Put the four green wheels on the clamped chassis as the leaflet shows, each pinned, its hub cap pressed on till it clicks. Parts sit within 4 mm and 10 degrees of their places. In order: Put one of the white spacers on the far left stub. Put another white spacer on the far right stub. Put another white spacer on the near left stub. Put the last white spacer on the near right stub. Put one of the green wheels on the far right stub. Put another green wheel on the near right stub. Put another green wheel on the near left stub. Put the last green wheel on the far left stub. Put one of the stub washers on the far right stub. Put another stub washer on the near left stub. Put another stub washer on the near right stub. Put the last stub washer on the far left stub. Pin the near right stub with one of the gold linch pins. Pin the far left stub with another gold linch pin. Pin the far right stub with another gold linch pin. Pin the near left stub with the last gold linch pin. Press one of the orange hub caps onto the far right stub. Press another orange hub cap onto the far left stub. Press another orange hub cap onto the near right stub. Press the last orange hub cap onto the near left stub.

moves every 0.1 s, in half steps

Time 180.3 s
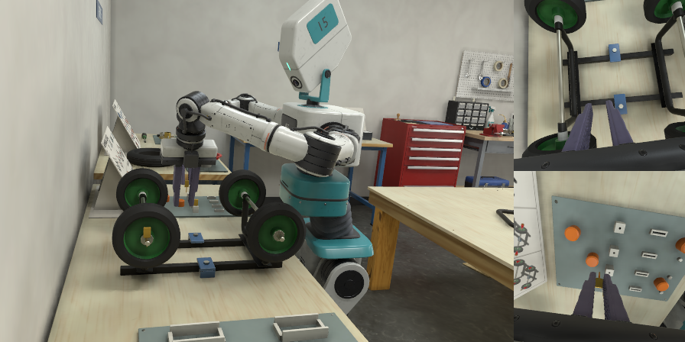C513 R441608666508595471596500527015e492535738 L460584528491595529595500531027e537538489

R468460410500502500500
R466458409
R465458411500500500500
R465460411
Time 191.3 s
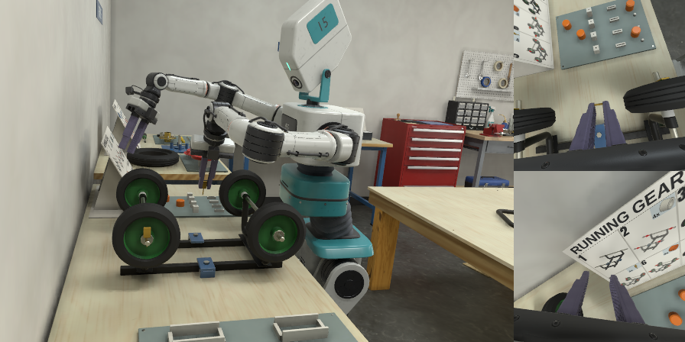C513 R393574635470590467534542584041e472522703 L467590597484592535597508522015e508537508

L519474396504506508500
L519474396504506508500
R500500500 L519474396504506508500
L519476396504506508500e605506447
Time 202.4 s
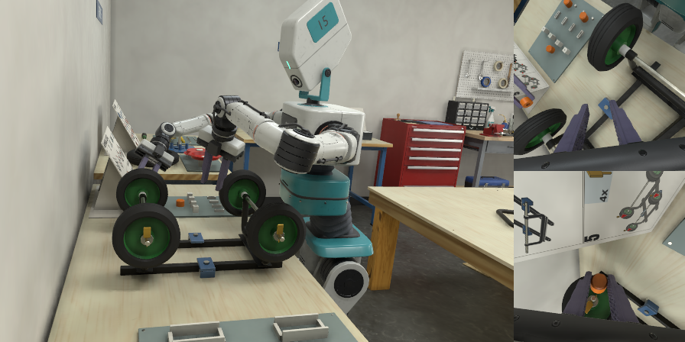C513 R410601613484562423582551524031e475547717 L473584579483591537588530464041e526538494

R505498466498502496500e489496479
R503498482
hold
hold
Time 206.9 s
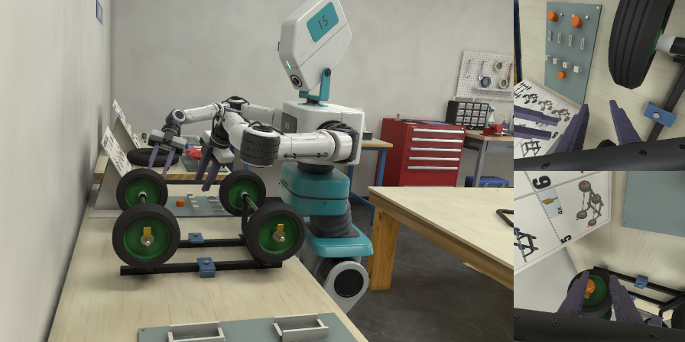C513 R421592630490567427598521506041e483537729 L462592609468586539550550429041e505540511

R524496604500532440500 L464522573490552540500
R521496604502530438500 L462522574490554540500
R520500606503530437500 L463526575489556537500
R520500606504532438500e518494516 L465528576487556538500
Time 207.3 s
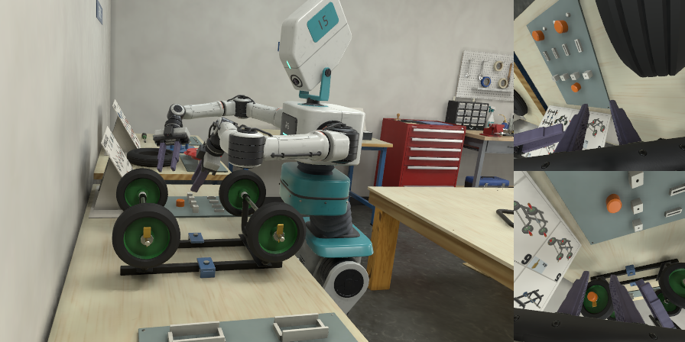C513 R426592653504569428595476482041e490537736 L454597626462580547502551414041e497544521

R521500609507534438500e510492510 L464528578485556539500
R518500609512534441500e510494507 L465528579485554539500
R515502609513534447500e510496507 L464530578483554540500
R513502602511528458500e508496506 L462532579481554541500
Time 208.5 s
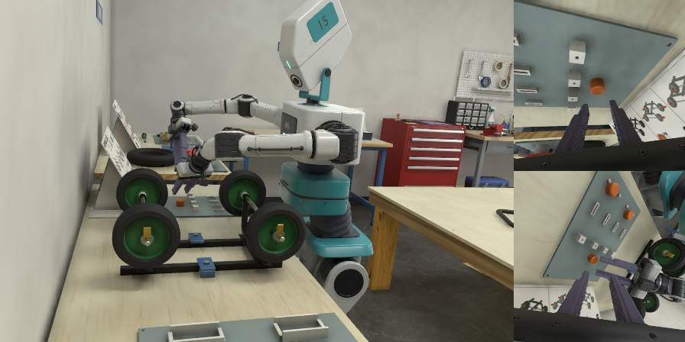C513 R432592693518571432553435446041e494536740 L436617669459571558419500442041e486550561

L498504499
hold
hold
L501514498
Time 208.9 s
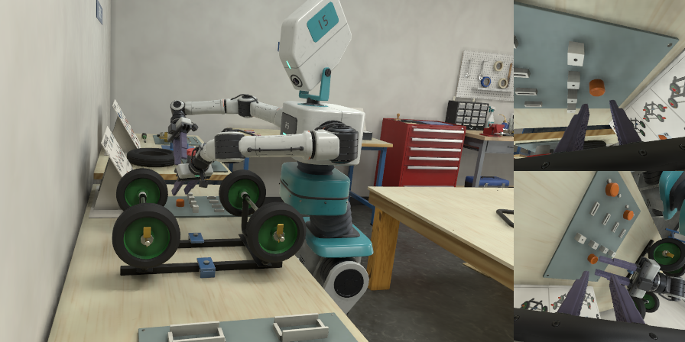C513 R432592693518571432553435446041e494536740 L436617669459570558418500442041e486551561

L500526497
L500530497
L500526500
L500522500
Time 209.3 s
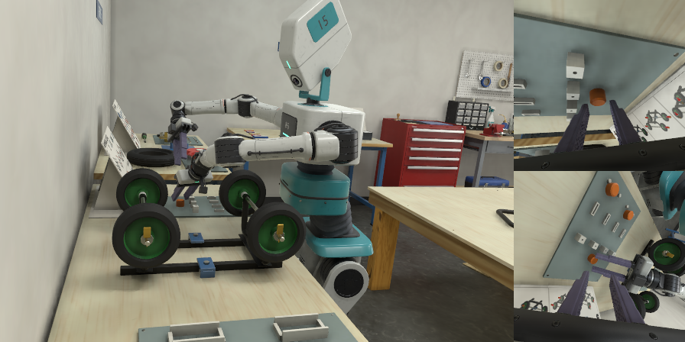C513 R432592693518571432553435446041e494536740 L436623669459570558418500442041e487554562

L500516500
hold
hold
hold
L500500500500500500460
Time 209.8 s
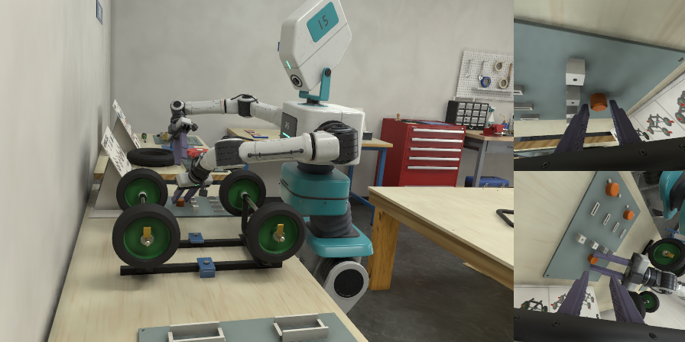C513 R432592693518571432553435446041e494536740 L436625669459570558418500442041e487556562

hold
hold
hold
hold
hold
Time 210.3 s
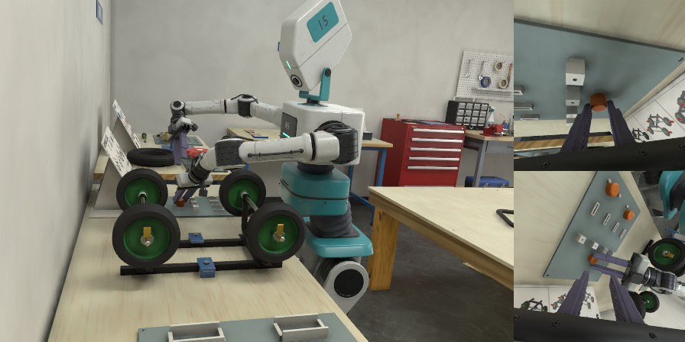C513 R432592693518571432553435446041e494536740 L436625669459570558418500442031e487556562

L500490500
L500474500
L502458491502496497500
L505448476503492492500
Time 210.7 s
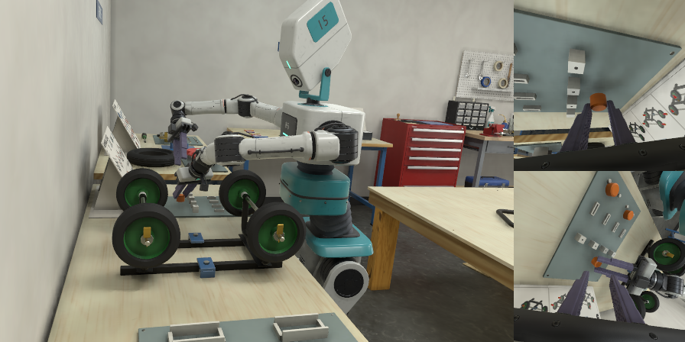C513 R432592693518571432553435446041e494536740 L436618667459570558420502440031e487553560

L512446454507488488500
L519448429510482483500
L521452413513478480500
L521458406514474475500
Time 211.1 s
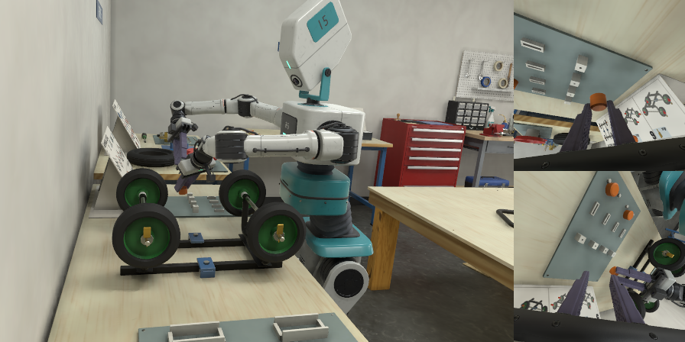C513 R432592693518571432553435446041e494536740 L439608654459571557429514432031e488547544

L521462403516470472500
L521464400519466469500
L518464400519462465500
L515466401521458463500e548484413
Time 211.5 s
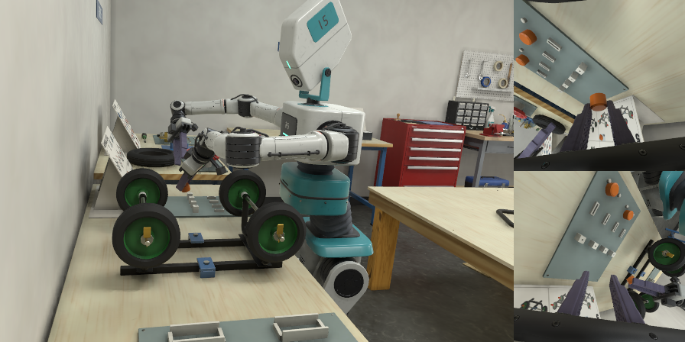C513 R432592693518571432553435446041e494536740 L444599629461572557459542419031e496545523

L513466400522454464500
L512464398523452467500
L509464399524452468500
L506464399525452471500
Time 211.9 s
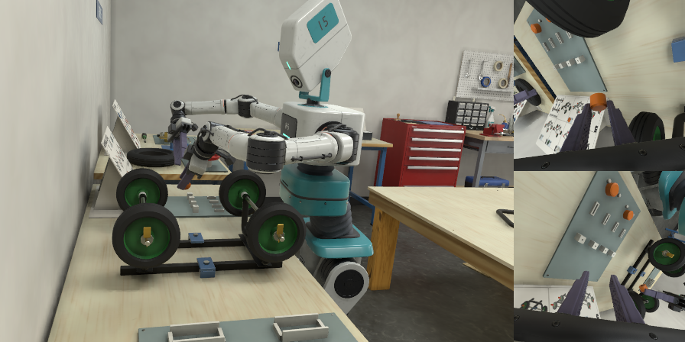C513 R432592693518571432553435446041e494536740 L446592610458572556496560420031e510543506

L505464398525452474500
L502462398524452478500e579492442
Re498492499 L499462399526456482500e583490450
L496460399526460485500
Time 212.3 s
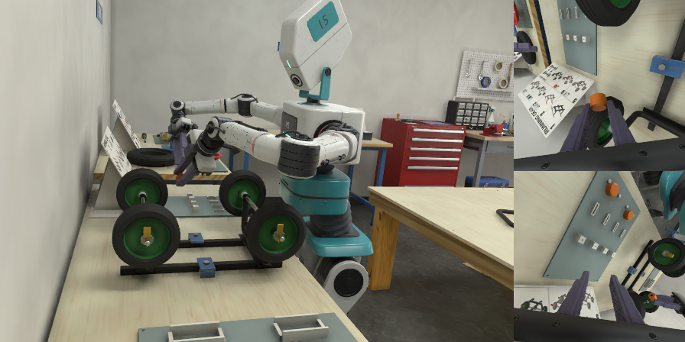C513 R432592694519571432553435446041e494535740 L447582585450568553536573441031e527541493

L496460399527462488500
L495458401524466491500
L492460401524470491500
L491460400526472492500
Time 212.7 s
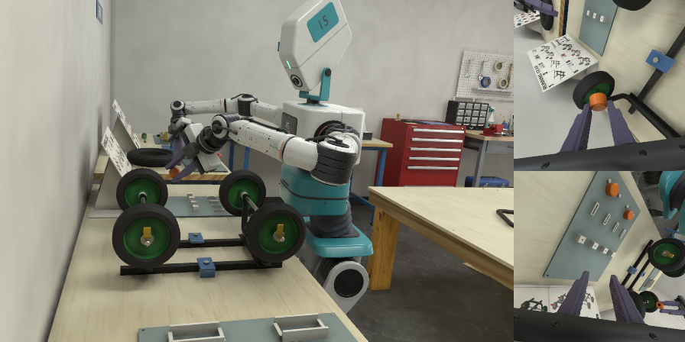C513 R432592693518571432553435446041e494535740 L445573562441561552553578468031e545542486

L491460400524476495500
L491460400521478496500
L489464399519482495500
L486468399518484496500
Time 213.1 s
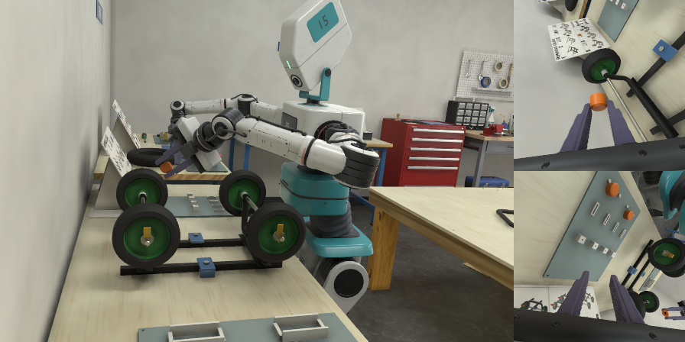C513 R432592693518571432553435446041e494535740 L444565543436556552559580488031e557542484

L485470398518486496500
L486474396515488496500
L487484395512490497500
Re498500499 L487492395510492497500e497496500
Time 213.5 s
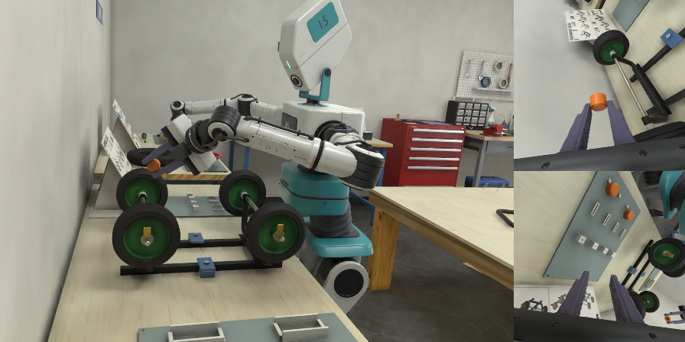C513 R432592693518571432553435446041e494535740 L440560517432551553562578504031e559543484

L489506396508494499500e492496501
L492518398507494500500
L498538403507494498500
L503552410506494499500
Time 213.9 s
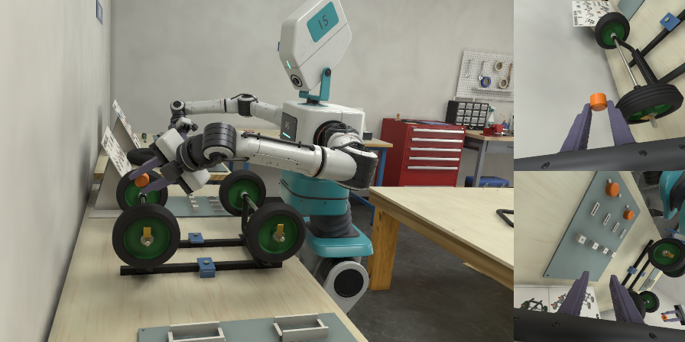C513 R432592693518571432553435446041e494535740 L439565495431548554562577511031e556543484

L507566418506496499500
L514574425504496498500
L517582435
L521586443503498500500
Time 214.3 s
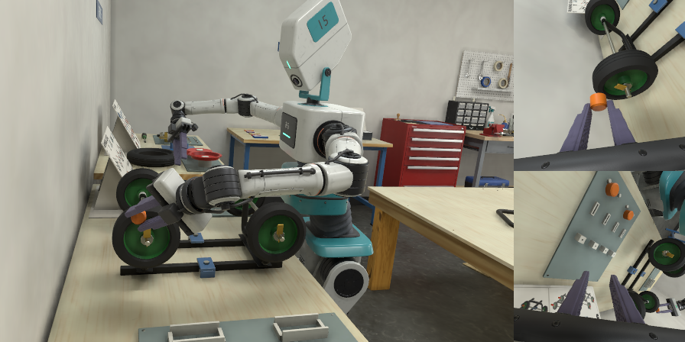C513 R432592693518571432553435446041e494535740 L442582479430547554562577515031e553547485

L522584451503498500500
L522578461e485536506
L518564473501498498500e487536508
L514546485e494526505
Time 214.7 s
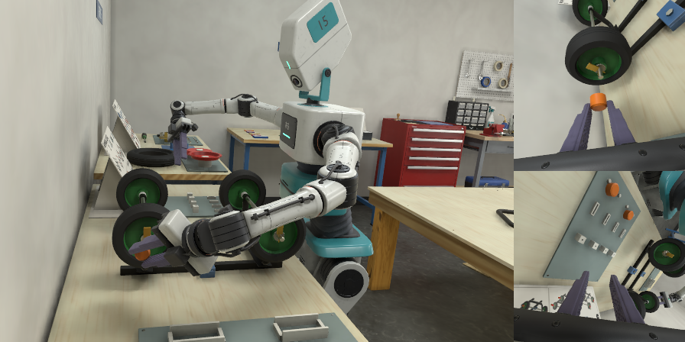C513 R432592693518571432553435446041e494535740 L447598472429546554562576517031e549555486

L506526499e503514502
L498510516e513508500
L494500518
L497498510
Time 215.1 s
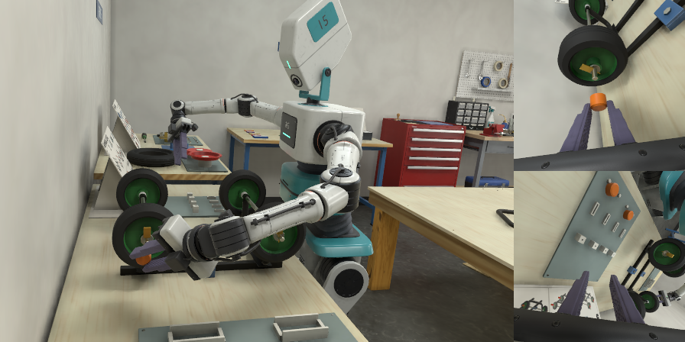C513 R432592693518571432553435446041e494535740 L446600474429546553562576517031e550557486

hold
hold
L502496514
L504490528
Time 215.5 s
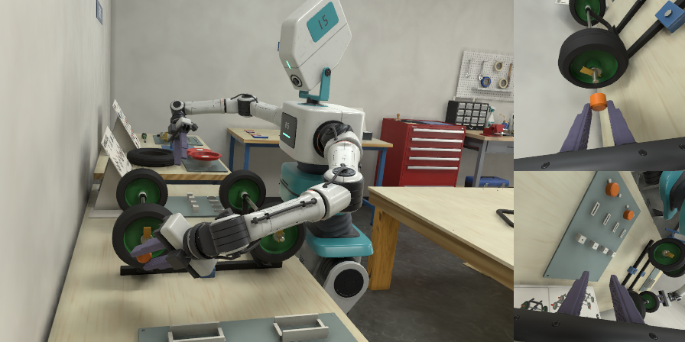C513 R432592693518571432553435446041e494535740 L446599475429546554562576517031e552556486

L503490535e538496496
L501492536e531502499
L498496529
L496496522
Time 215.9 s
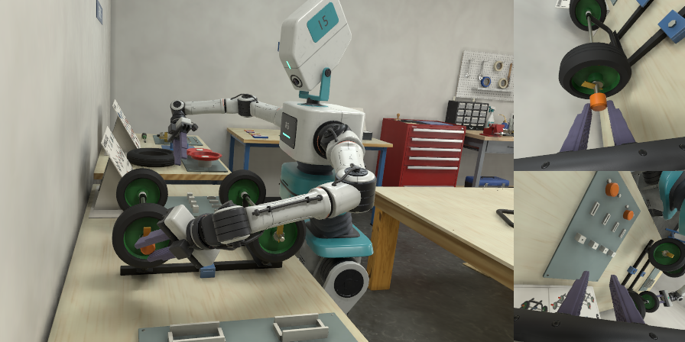C513 R432592693518571432553435446041e494535740 L447598483429546553562576517031e558555485

L495500519
L495500519
L494500521
L494500521
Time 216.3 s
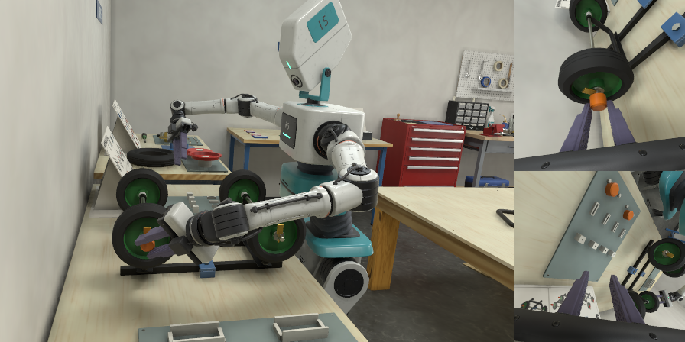C513 R432592693518571432553435446041e494535740 L446598486429546552562576517031e560555485

L493500525
L491500531
L491500531
R499502504 L491500531
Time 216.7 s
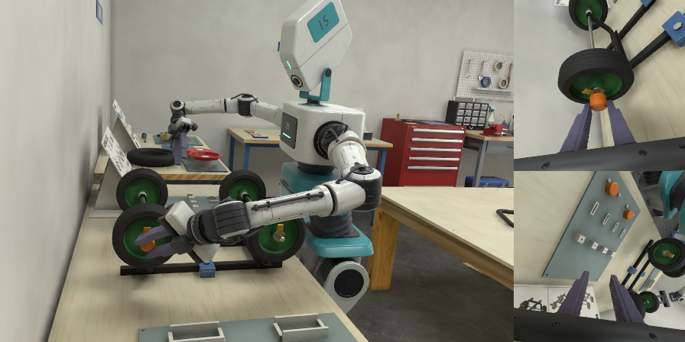C513 R432592693518571432553435446041e494535740 L446597486428547551562576518031e561554485

L493500525
L495500519
L497500510
L500500503
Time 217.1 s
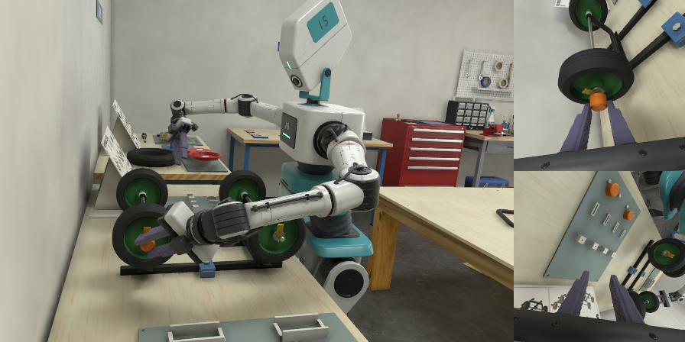C513 R432592694518571432553435446041e494535740 L446597486429546552562576517031e560554485

R500500500 L500500497
L500500493
hold
hold
L502500491 E498502
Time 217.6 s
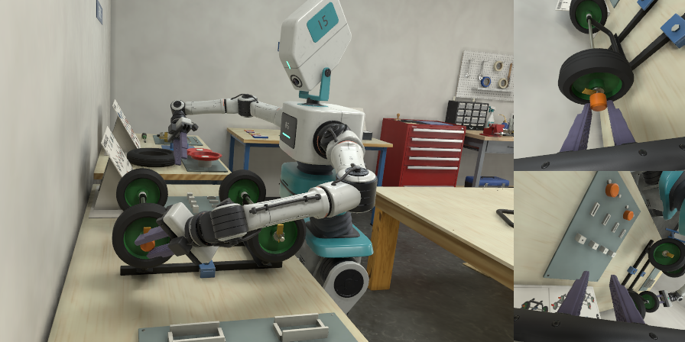C513 R432592694518571432553435446041e494535740 L446598487429546554562576517031e559556485

E482517
E455541
E431563
E424569
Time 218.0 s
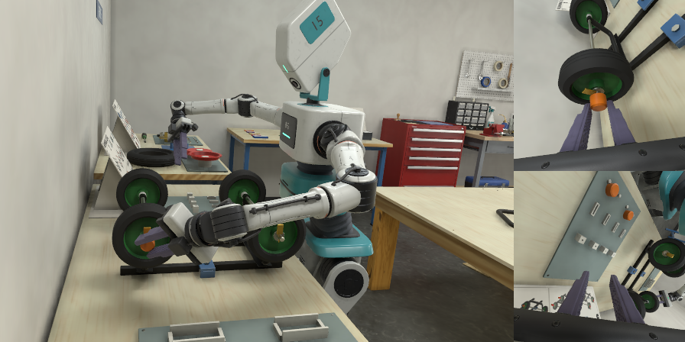C513 R432592694518571432553435446041e494535740 L446598487429546554562576517031e559556485

E441554
hold
hold
hold
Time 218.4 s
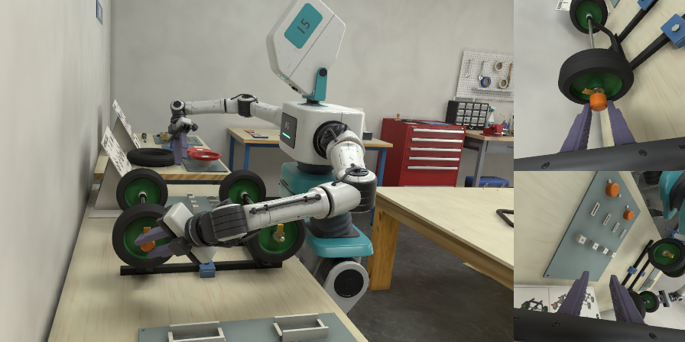C513 R432592694518571432553435446041e494535740 L446597487429546554562576517031e559556485

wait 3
L503500490498500499510
hold
L503500490498498499500
hold
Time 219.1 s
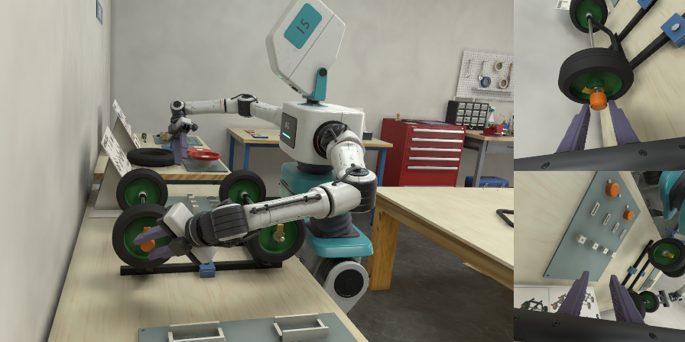C513 R432592693518571432553435446041e494535740 L446597486429546553562576517041e559556485

hold
hold
hold
R510504501501502496500 L508496494
R525508501503504490500 L519488485
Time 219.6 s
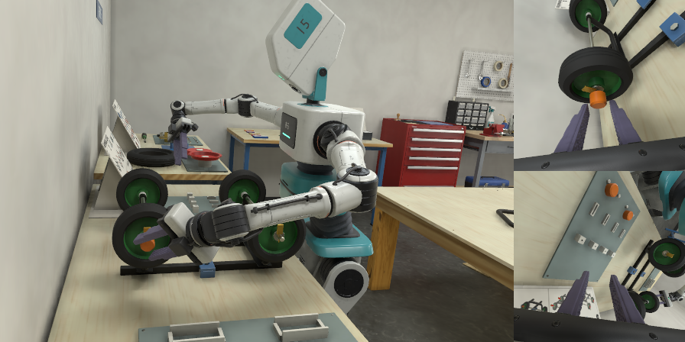C513 R433592693519571432552434446041e495535740 L447597485429546553563576517041e560555485

R543514502506510481500 L525476485500502500500
R561522506510520467500 L526468495503504497500
R567526507515526458500 L525454514504508493500
R567528506520528454500 L526436533508514488500
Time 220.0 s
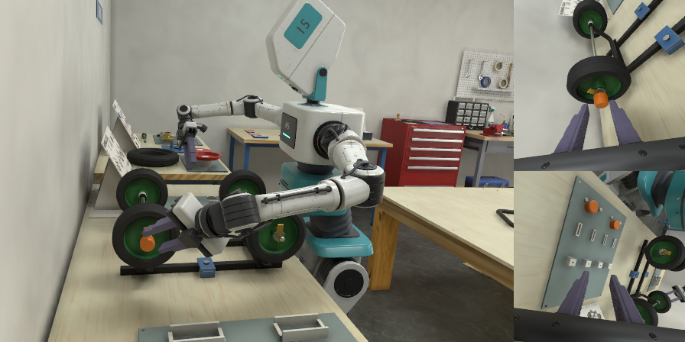C513 R445597694526571434529430435041e501537745 L452590484432547556565574516041e563552484

R567530507526528454500 L528428554510518480500
R563528506530526455500 L526434573512520472500
R558528507534526458500 L522446588516514467500
R554528508535526460500 L515462596517504463500
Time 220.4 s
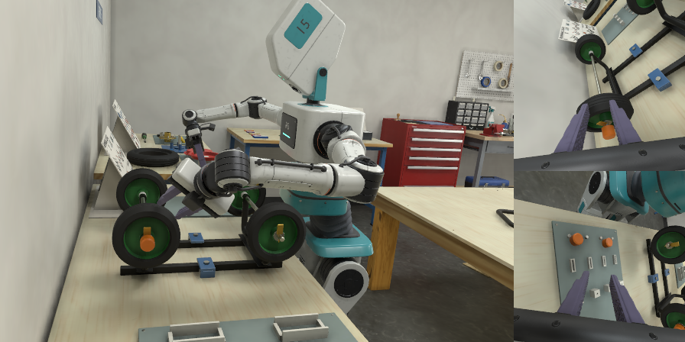C513 R459603696537574444491443418041e506537748 L458576499449553568580559514041e560550484

R554526508534526462500 L509478603516492461500
R555526506535528460500 L502494605516478461500
R559528505535528460500 L498506606515470463500
R565532505532528462500e508516507 L494516605517468465500
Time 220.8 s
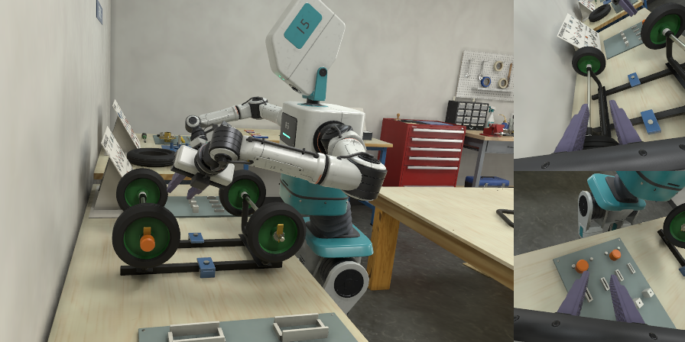C513 R471609697549575455460474412041e507538749 L459574522456559568590531531041e562548484

R563534504529524467500 L492522604515470471500
R557532505521518473500 L492526602513474479500
R541528502513512483500 L492526596509480484500
R521526500507506492500 L494522590507486490500e477504501
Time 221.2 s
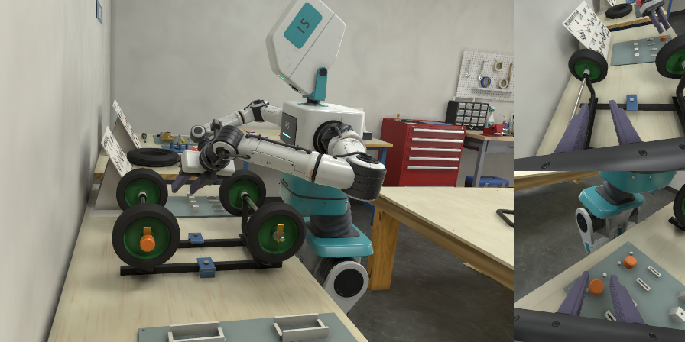C513 R484616698558571460445498417041e509541750 L457579545454561564586512550041e561549484

R506518500 L497516574504492493500
R500508500 L499508552503496497500
L500506529502498499500
hold
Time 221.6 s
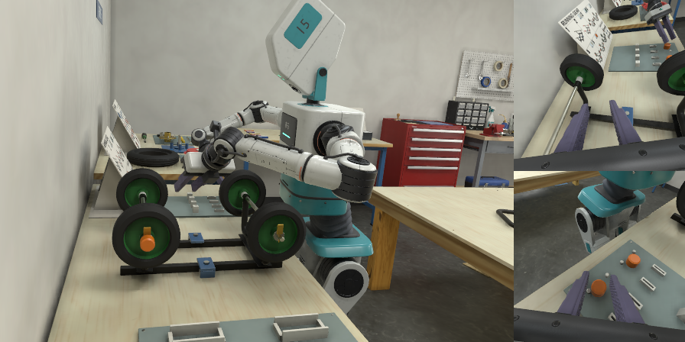C513 R484619698559571460444500417041e509541750 L457581557453561564584507554041e557550484

hold
hold
R501512498
R499524498
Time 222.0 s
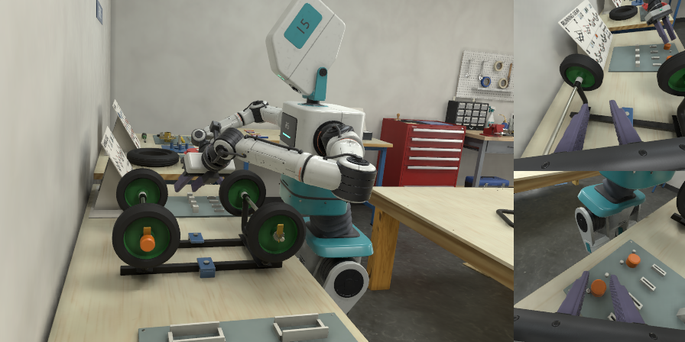C513 R484620698558571460444499417041e509541750 L457581557453561564584507554041e557550485

R499530498 L500500500
R501528498
R501522498e496514499 Le500498500
R500516500e501516498
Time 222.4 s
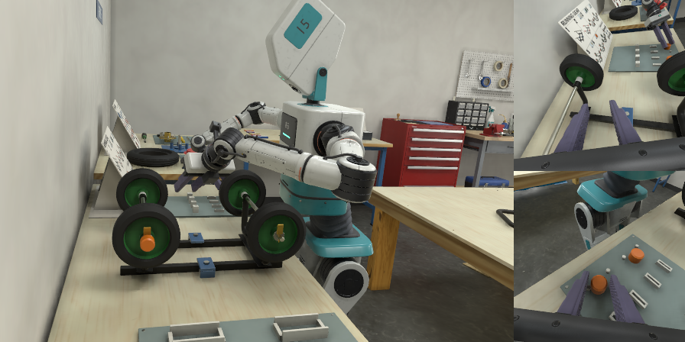C513 R484626697559570460444500417041e506543749 L457581557453561564584507554041e557550484

hold
hold
hold
R500502500500502500460
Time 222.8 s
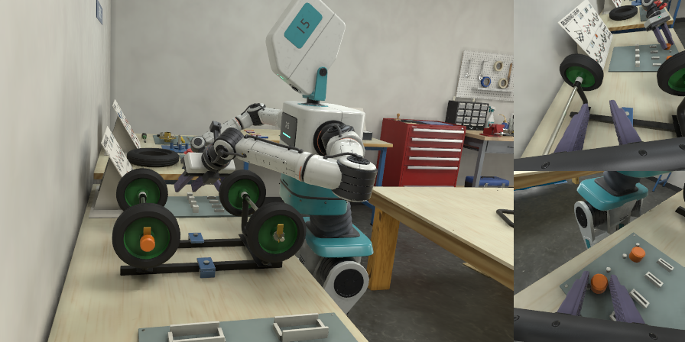C513 R484627697559570460444500417041e507544749 L457581557453561564584507554041e557549484

hold
hold
hold
hold
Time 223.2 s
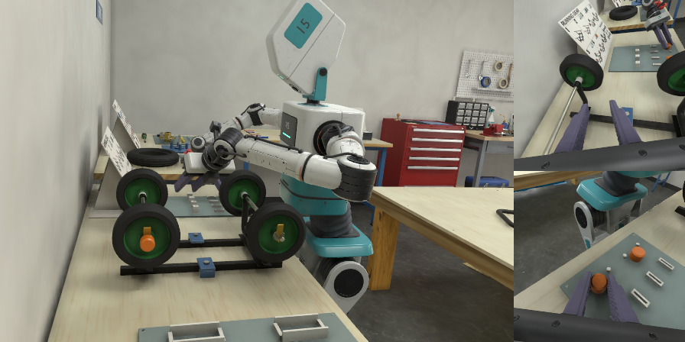C513 R484627697559570460444500417031e507544749 L457581557453561564584507554041e557549484

R498500499
R498492499
R498476499
R502464492498496501500
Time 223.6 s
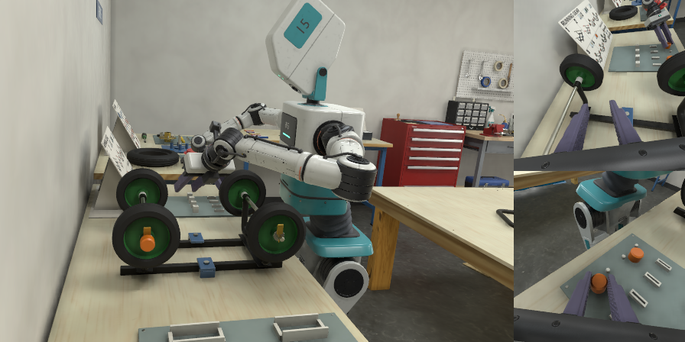C513 R484624697558571460443500418031e508544749 L457581557453561564584507554041e557549484

R504464478493490504500
R509462463481482509500
R514454448468470517500
R513452441459460525500
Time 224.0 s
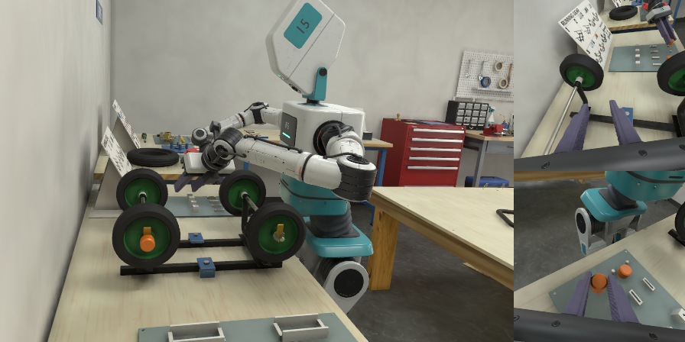C513 R486615690558570458456483412031e509543750 L457581557453561564584507554041e557549484

R513458441453454530500
R513464443449454531500 L500500500
R512466445448456533500
R512470445450458533500
